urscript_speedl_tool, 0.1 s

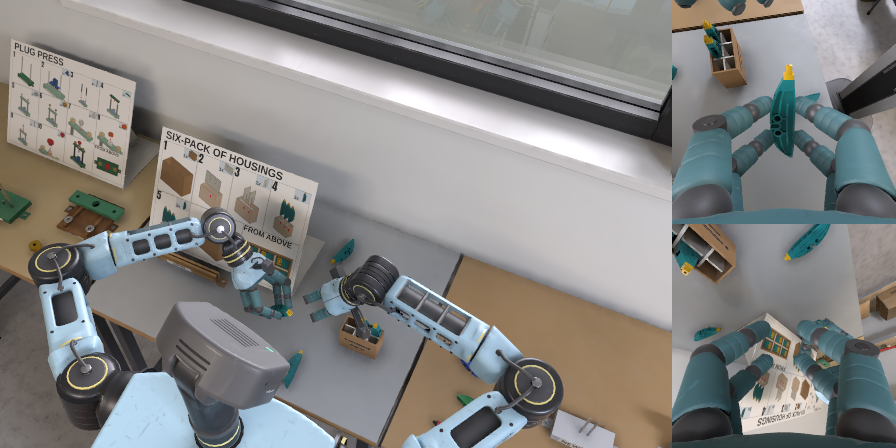R -4 1087 697, -41 85 33, -83 -19 -53, 22, tips 19 -19 131, 19 19 131, -19 19 131, -19 -19 131. L -102 1142 719, 53 74 -41, -61 -1 -79, 15, tips 19 15 131, 19 -17 131, -19 -16 131, -19 16 131. Base. Camera 1290, 2 77 64, 100 -2 0

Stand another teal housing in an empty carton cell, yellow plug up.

speedl(in_tool([-0.055, 0.103, 0.038, -0.04, -0.50, -0.86]), a=5) # right
rq_move(204) # right
set_thumb([0.000, 0.000, 0.000]) # right
set_index([0.000, 0.000, 0.000]) # right
set_middle([0.000, 0.000, 0.000]) # right
set_ring([0.000, 0.000, 0.000]) # right
speedl(in_tool([0.005, 0.000, 0.003, 0.00, 0.00, 0.00]), a=5) # left
rq_move(253) # left
set_thumb([0.000, 0.000, 0.000]) # left
set_index([0.000, 0.000, 0.000]) # left
set_middle([0.000, 0.000, 0.000]) # left
set_ring([0.000, 0.000, 0.000]) # left
set_base([0.000, 0.000, 0.00])
